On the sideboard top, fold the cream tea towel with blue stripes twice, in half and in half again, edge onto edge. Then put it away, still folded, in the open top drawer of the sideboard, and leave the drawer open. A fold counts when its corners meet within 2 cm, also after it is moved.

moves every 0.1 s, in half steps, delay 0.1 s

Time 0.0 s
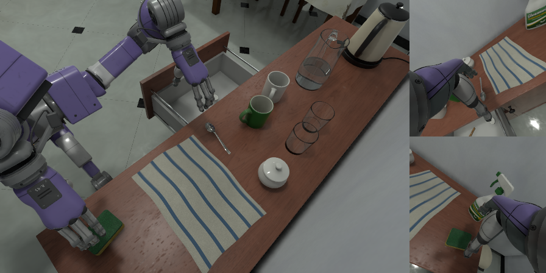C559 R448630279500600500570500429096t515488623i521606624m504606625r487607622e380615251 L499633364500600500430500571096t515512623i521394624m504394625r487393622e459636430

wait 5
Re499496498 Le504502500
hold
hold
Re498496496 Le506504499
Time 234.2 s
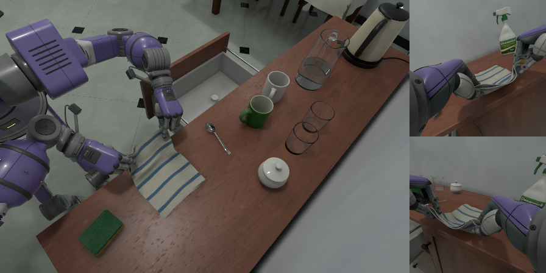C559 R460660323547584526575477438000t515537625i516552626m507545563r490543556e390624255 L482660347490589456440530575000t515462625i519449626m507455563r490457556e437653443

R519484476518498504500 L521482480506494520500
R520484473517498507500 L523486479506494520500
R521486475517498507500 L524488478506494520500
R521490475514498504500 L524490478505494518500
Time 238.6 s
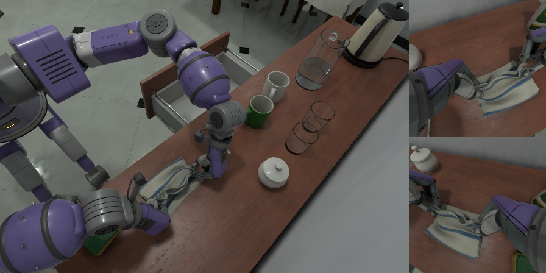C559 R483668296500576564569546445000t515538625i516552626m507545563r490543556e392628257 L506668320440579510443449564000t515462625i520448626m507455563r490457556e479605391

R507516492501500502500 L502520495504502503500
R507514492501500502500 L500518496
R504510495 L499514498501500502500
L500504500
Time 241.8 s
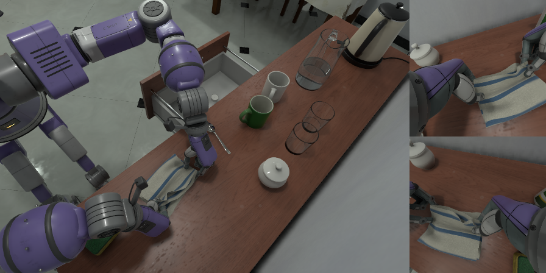C559 R482670296499576565569548445000t515538625i516552626m507545563r490543556e392629257 L503670322470594485422485561007t515469624i515437626m506457574r490459566e472611415

L500504500489494483500
L503504501
L503506501498498496500
L500508500
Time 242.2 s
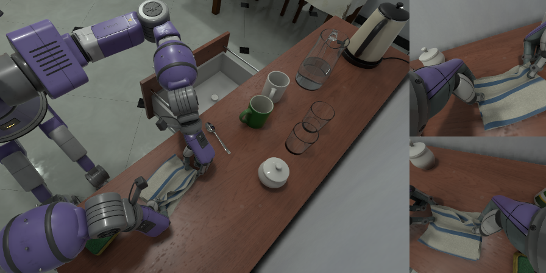C559 R482670296499576565569548445000t515538625i516552626m507545563r490543556e392629257 L504671322478595479420495559007t515469624i515438625m506457574r490459566e470614418

L498508501
L500506500
hold
L500504500
hold
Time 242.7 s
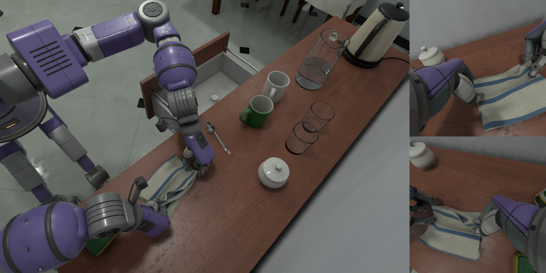C559 R482670296499576565569548445000t515538625i516552626m507545563r490543556e392629257 L503672322479595479419495559007t515469624i515438625m506457574r490459566e471614418

hold
Lt499507500i499493500
Lt499511501i499488500
Lt499512500i499487500
Lt500509500i500487500
Lt500506500i500490500
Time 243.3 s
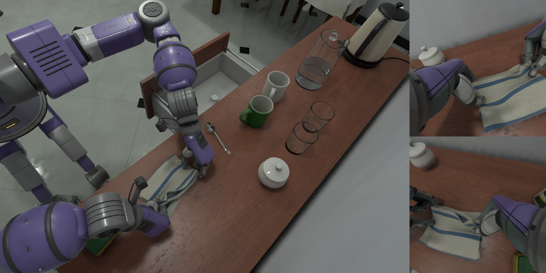C559 R482670296499576565569548445000t515538625i516552626m507545563r490543556e392629257 L503672322479595479419495559022t515480624i515429625m506456574r490459566e471614418

hold
Lt501490499i500505500m500500499
Lt502473494i502522496m500500497r500500498
Lt504458485i505537487r500500497
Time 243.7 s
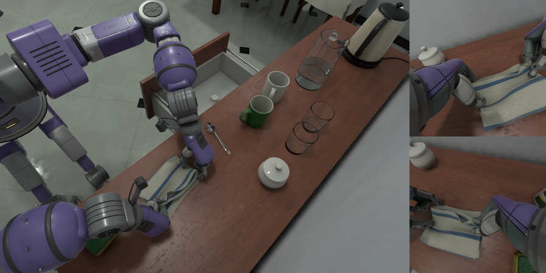C559 R482670296499576565569548445000t515538625i516552626m507545563r490543556e392629257 L503672322479595479419495559013t515472623i516432624m506456573r490459565e471614418

Lt505461482i506537483m500500497
Lt503478490i504520491m500500497r500500497
Lt502485495i502511496m500500497r500500497
Lt501492498i501505499m500500497
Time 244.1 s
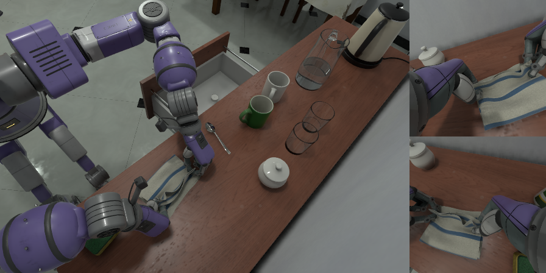C559 R482670296499576565569548445000t515538625i516552626m507545563r490543556e392629257 L503672322479595479419495559000t516460621i517445621m506456569r490459561e471614418

Lt500497500i500501501m500500497r500499497
Lt500500501i500499501m500500497
Lt499502502i499498502m500500497r500499497
Lt499503502i499499501m500499498r500499498
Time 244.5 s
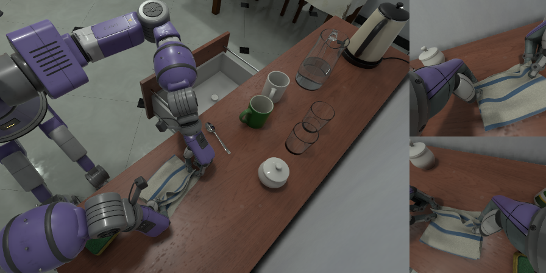C559 R482670296499576565569548445000t515538625i516552626m507545563r490543556e392629257 L504672322479595479419495559000t516460622i516440624m507456565r490458558e471614418

Lt499504502i499499501m500499500r500499500
Lm500500502r500500502
Lm500501503r500501503
Lm500501504r500501503
Li500499500r500501503
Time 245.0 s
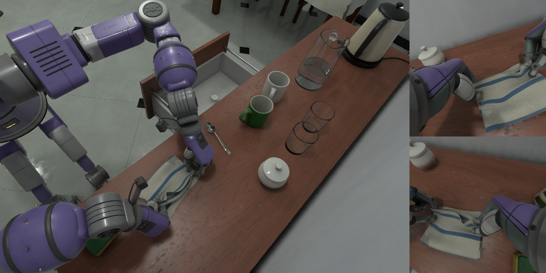C559 R482670296499576565569548445000t515538625i516552626m507545563r490543556e392629257 L503672322479595479419495559000t515463623i516440625m507456567r490458560e471614418

R502500499 Lt500502501m500500503r500501503
R509500495 Lm500500503
R511500494 Lr500500502
R507502496
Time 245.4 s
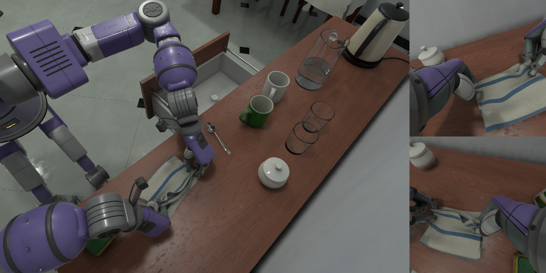C559 R483670295499576565569548445000t515538625i516552626m507545563r490543556e393629258 L503672322479595479419495559000t515463624i516440624m507457571r490460563e471614418

Li500499501
hold
Lm499500501
Lr500500501
Rt501515495i502488496
R502498499t501506497i501497498m500499504r500498503
R502496499t501493499i499511500m500499509r500499506
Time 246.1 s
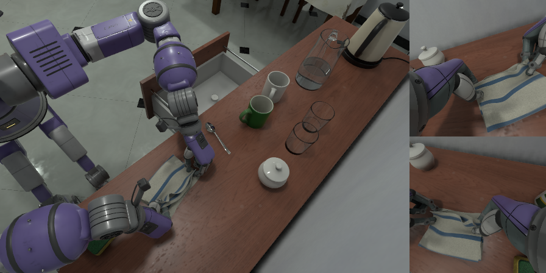C559 R483671295499576565569548445000t515537625i517552626m507545563r490543556e393629258 L503672322479595479419495559000t516463624i516440625m506457572r490459565e471614418

R502496499497502499500t500488499i498518500m500500508r500498508 Li499499500
R502496499t500487499i498520499m500500506
R501494497496502497500t500491500i499511499m500499504r500499505
R503494496496502497500t500497500m500499503r500499503 Lt500501500
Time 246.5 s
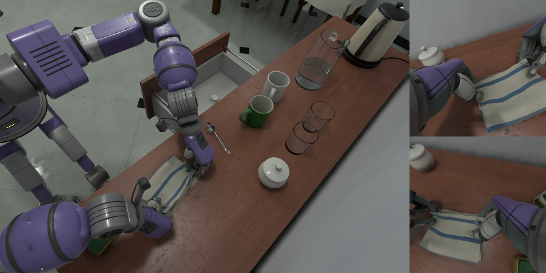C559 R484670295500577564568547444015t515526624i515568625m507544572r490541564e393628258 L503672322479595479419495559000t516463624i516440625m506457572r490459565e471614418

R506494494495504496500
R511494494493504495500
R513494491490504494500i500499500
R516492487489506492500
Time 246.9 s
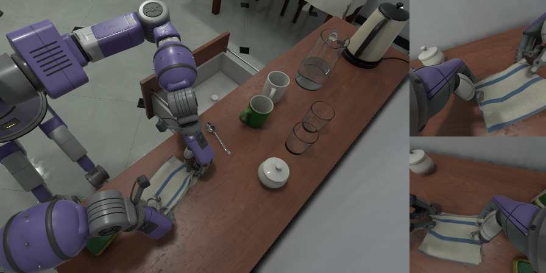C559 R486668293505580560568541439017t515524624i515570625m507543574r490540566e393626258 L503672322479595479419495559000t516463624i516440625m506457572r490459565e471614418

R517486484489506492500
R516476487489506492500
R513462491488508491500
R503456496486506491500
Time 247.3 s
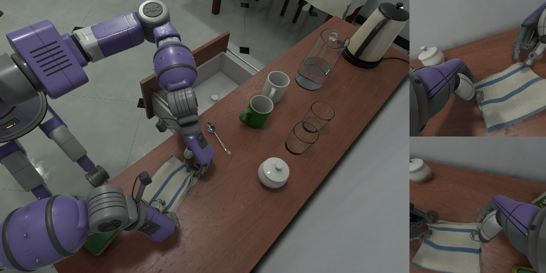C559 R489664290513584552567531433017t515524624i515569625m507543574r490540566e394623259 L503672322479595479419495559000t516463624i516440625m506457572r490459565e471614418

R485458501481500494500
R473468508477496499500
R465470510473494501500e487452493
R465470510474492503500e489452497
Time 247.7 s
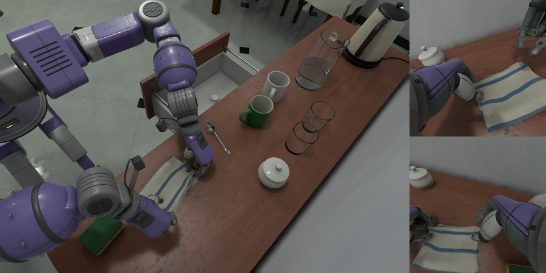C559 R486657291515590541569520430017t515524624i515569625m507543574r490540566e392615257 L503672322479595479419495559000t516463624i516440625m506457572r490459565e471614418

R466470509476492502500e490458499
R474478507480494502500e493474499
R487488505
hold
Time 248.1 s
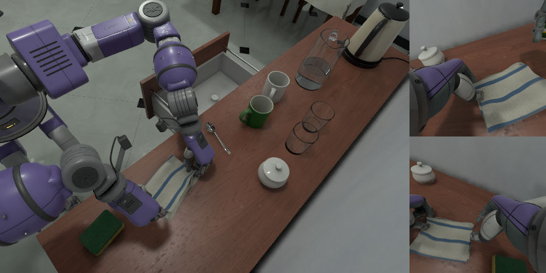C559 R479652292513596527572510431017t515524624i515569625m507543574r490540566e390609257 L503672322479595479419495559000t516463624i516440625m506457572r490459565e471614418

hold
L500498500
L500496500t500503501i500498501
L500494500501500502500t499508501i499494501m500500501r500501501
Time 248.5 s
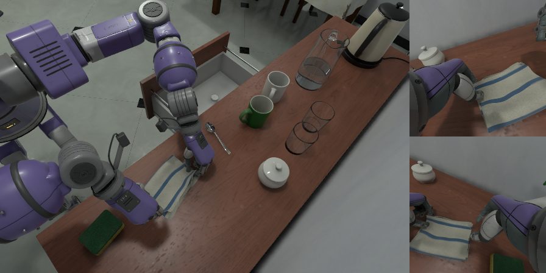C559 R479652292512596527572510431017t515524624i515569625m507543574r490540566e390609257 L503672322478595479419495559001t515464624i516440625m506457572r490459565e471614418

L502494499502502504500t499512500i499491500m500500502
L504494498505502504500t500511500i500492500
L505496497506502506500i500494500
L509496495505502509500
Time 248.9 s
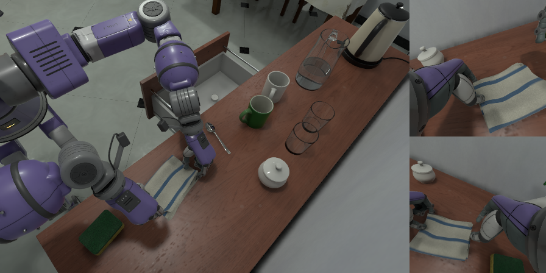C559 R479652292512596527572510431017t515524624i515569625m507543574r490540566e390609257 L504670322475595482420490560017t515476624i516431625m506457574r490460566e471612416

L511496492505504509500
L515494490506504506500
L516492487506502506500
L517486489507502508500
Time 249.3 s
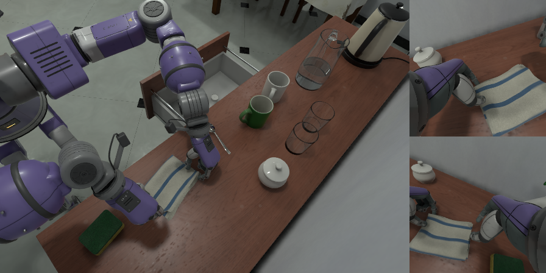C559 R479652292512596527572510431017t515524624i515569625m507543574r490540566e390609257 L506669320470594486422484561019t515477624i515430626m506457574r490460566e473609411

L515480490505502509500
L511468492503502505500
L506458494504504503500
L502446499504510498500
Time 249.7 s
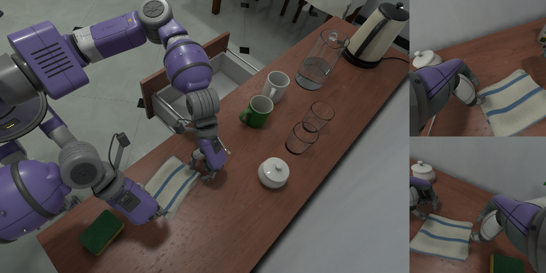C559 R479652292512596527572510431017t515524624i515569625m507543574r490540566e390609257 L509663318465593490424478562019t515477624i515430626m506457574r490460566e474605406

L497444504504516495500
L495450507503518494500
L495456507503516494500
L498472505503510496500
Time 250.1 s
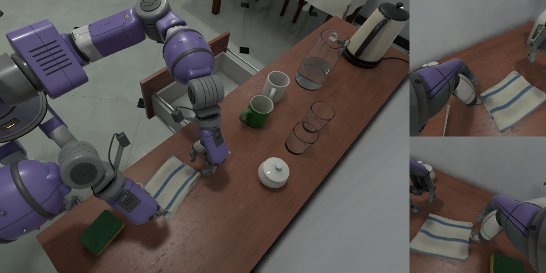C559 R479652292512596527572510431017t515524624i515569625m507543574r490540566e390609257 L508652320468595496431480570019t515477624i515430626m506457574r490460566e473602406

hold
hold
hold
hold
R509512504492502493500 L501514497490496490500
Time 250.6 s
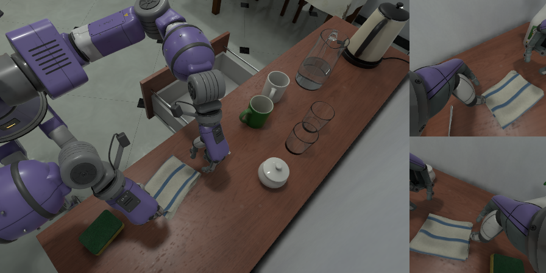C559 R479652292512596527572510431017t515524624i515569625m507543574r490540566e390609257 L508651320468595497432480571019t515477624i515430626m506457574r490460566e473601406

R520524507483506484500 L503526496481490478500
R525530512481508481500 L502534499477488474500
R525528512481508481500 L501532497474488473500
R524530510481508481500 L502532495474488473500
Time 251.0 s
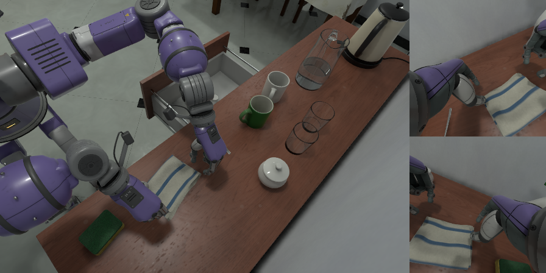C559 R483656293523596516569495428017t515524624i515569625m507543574r490540566e393610260 L509656319483597484426499568019t515477624i515430626m506457574r490460566e471608415

R524530510481508481500e523528522 L502534495475488475500
R519528506485506485500e520536516 L503532496482492480500
R513528502490504490500e511534508 L504530495488496486500
R506526499e505532502 L506528494
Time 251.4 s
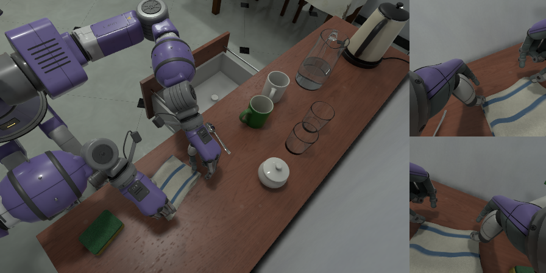C559 R488662294534594503564479426017t515524624i515569625m507543574r490540566e397616263 L510663317500595468423521561019t515477624i515430626m506457574r490460566e469615420

R503522496e501530497 L506526494
R502520495e501530497 L507524496500498500500
R501518493e497526495 L507518496
R502516495 L505518497
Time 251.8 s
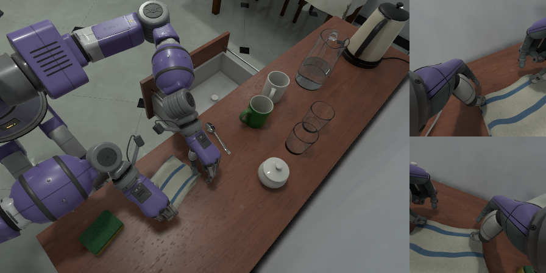C559 R489667293536593501563477426017t515524624i515569625m507543574r490540566e397622263 L511668316502594467423523560019t515477624i515430626m506457574r490460566e470615418

R502512495 L504512498
R502508492 L502508499
R503506485
R503504485
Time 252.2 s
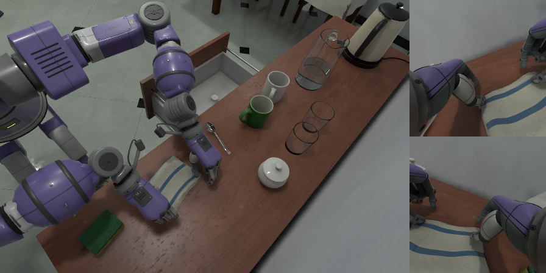C559 R489669291536593501563477426017t515524624i515569625m507543574r490540566e397623262 L512670316502594466423523560019t515477624i515430626m506457574r490460566e471615418

R503502485e494490494
R503502485e494490494 L500504500t499500500
R504502482e494494494
R503504485
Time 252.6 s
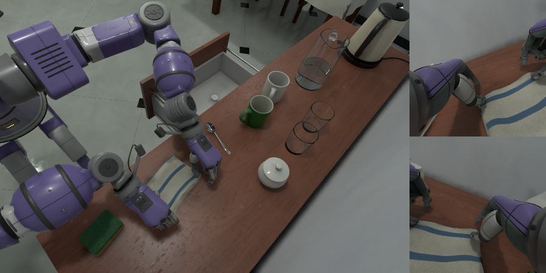C559 R490669288536593501564477426017t515524624i515569625m507543574r490540566e396622261 L512670316502594466423523559018t515476624i515430626m506457574r490460566e471615417

R503504485
R503506485 Lt499501500
R503504485
hold
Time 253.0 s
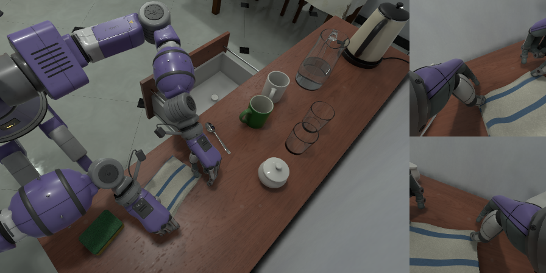C559 R491670285536593502563477426017t516524624i515569625m507543574r490540566e395622260 L512670316502594466423523559018t515476624i515430626m506457574r490460566e471615417

hold
R502504499
hold
Rt498500500
Lt499502501
Lt498502501
R502500499t497500500 L501500502
R502498499 L501498502
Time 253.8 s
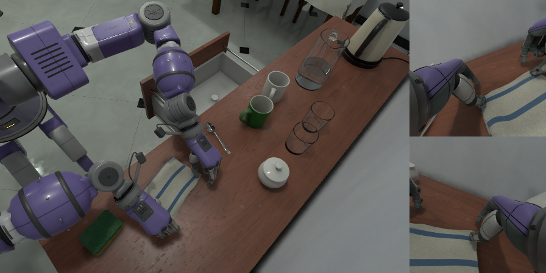C559 R491670285536593502564477426017t516524624i515569625m507543574r490540566e395622260 L512670316502594466423523559018t515476625i515430626m506457574r490460566e471615418

R500496500 L502496499
R500492500 L500492500t499502500
R499486498 L500484500
R498478501t500501500 L498478501t501500500
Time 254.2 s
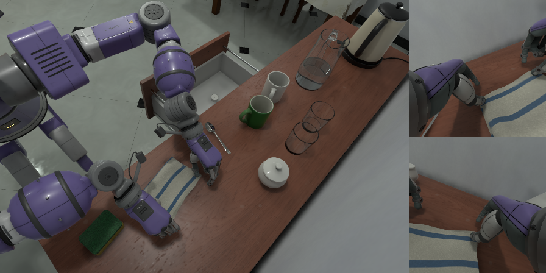C559 R491669284536593501563477426017t514524624i515569625m507543574r490540566e395621260 L512669316502594467423523560020t514478625i515430626m506457574r490460566e471615418

R493468513t501500500 L494468506t501499500
R486458525 L486458512
R484456529t501500500 L484456513
R485462526t501500500 L485462510
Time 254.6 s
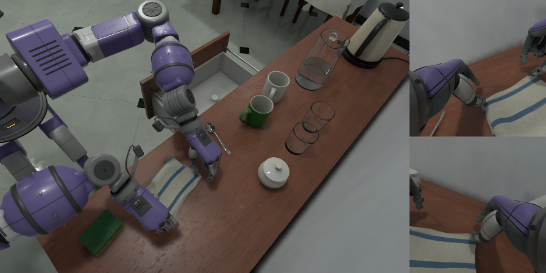C559 R488661288536593501563477426017t514524624i515569625m507543574r490540566e395617260 L510660318502594466423523559020t515478625i515430626m506457574r490460566e469616421

R492478515 L492478507
R497492506
hold
hold
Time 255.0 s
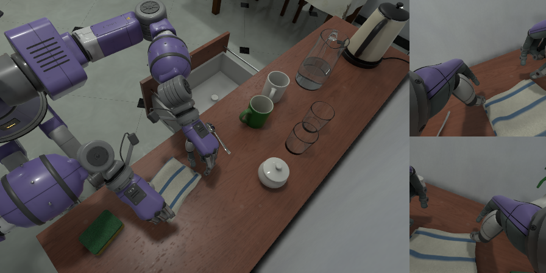C559 R487658290536593501563477426017t515524624i515569625m507543574r490540566e395615261 L509657319502594467423523560020t515478625i515430626m506457574r490460566e468616422

hold
R483506514
R462512530
R448514539
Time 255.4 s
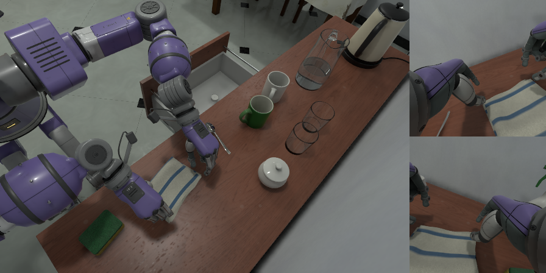C559 R484659293536593501563477426017t515524624i515569625m507543574r490540566e394615260 L509657319502594467423523560020t515478625i515430626m506457574r490460566e468616422

R450516538
R460520531
R471522522
R483524511
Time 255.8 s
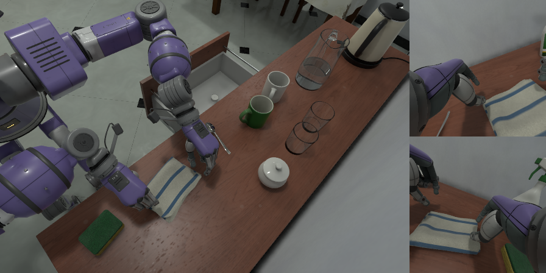C559 R475662300536593501563476426017t515524624i515569625m507543574r490540566e394616259 L509657319502594467423523560020t515478625i515430626m506457574r490460566e468616422

R493526504
R500524500
R504518498
R505514497
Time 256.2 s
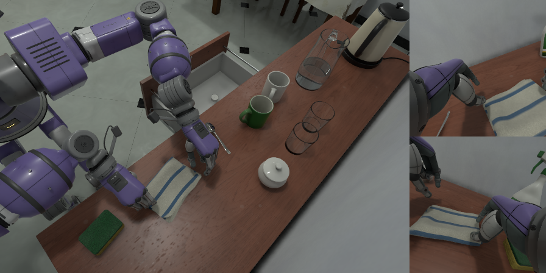C559 R474667300536593501563477426017t515524624i515569625m507543574r490540566e394619259 L509657319502594467423523560020t515478625i515430626m506457574r490460566e468616422

R507510496
R507510496
R504510495
R503510496
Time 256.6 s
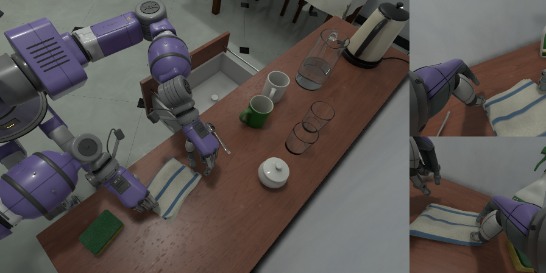C559 R475669299536593501564477426017t515524625i515569625m507543574r490540566e394620259 L509657319502594467423523560020t515478625i515430626m506457574r490460566e468616422

R504508498
R502506499
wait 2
R500502500t499499500
R500496500
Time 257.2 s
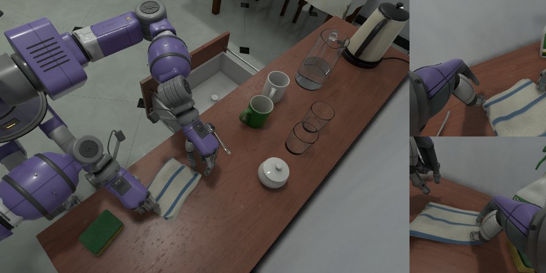C559 R476670299536593502564477426016t516525624i515569625m507543574r490540566e394621259 L509657319502594467423523560020t515478625i515430626m506457574r490460566e468616422

R502490499t499498500
R502480499
R506466494t500499500
R513460486
